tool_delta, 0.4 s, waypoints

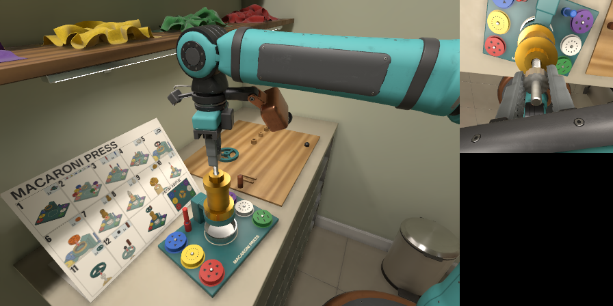R -45 288 455, 0 100 0, 18 0 98, 27. Camera 559, -2 52 85, 100 4 0

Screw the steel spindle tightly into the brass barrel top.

R500500500500500500511
